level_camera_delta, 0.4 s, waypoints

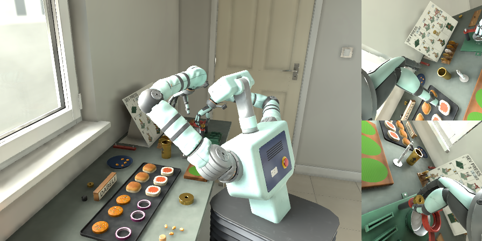R 129 620 1539, 0 100 2, -97 0 -25, 21, tips 12 21 104, 18 55 105, 3 54 105. L 0 445 1288, 0 100 0, 76 0 -65, 81, tips 13 10 103, 18 -89 104, 3 -90 105. Base. Camera 1531, 0 36 93, 100 -1 0

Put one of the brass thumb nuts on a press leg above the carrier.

R500507499500500500486t500501500i500499500m500500500 L500500500 B500500500
